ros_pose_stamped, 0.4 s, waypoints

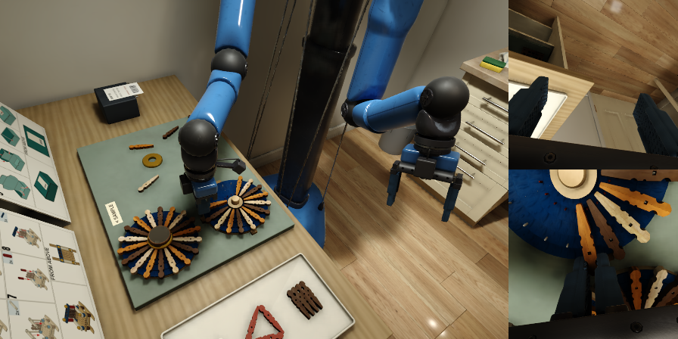R 543 47 59, 0 0 -100, 50 87 0, 11. L 325 461 201, 29 29 -91, -4 96 29, 94. Base. Camera 873 402 693, -59 -38 -72, -61 79 8
right_pose: {position: {x: 0.5429, y: 0.0468, z: 0.0591}, orientation: {x: 0.259, y: 0.966, z: -0.001, w: 0.003}}
right_gripper: {position: 0.0112}
left_pose: {position: {x: 0.3253, y: 0.4608, z: 0.2008}, orientation: {x: 0.001, y: 0.978, z: 0.147, w: 0.146}}
left_gripper: {position: 0.0940}
base: {forward: 0.0000, left: 0.0000, turn_left: 0.000}

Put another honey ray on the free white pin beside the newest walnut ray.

right_pose: {position: {x: 0.5430, y: 0.0460, z: 0.0571}, orientation: {x: 0.259, y: 0.966, z: 0.000, w: 0.002}}
right_gripper: {position: 0.0002}
left_pose: {position: {x: 0.3253, y: 0.4606, z: 0.2009}, orientation: {x: 0.001, y: 0.978, z: 0.147, w: 0.146}}
base: {forward: -0.0001, left: 0.0000, turn_left: 0.000}
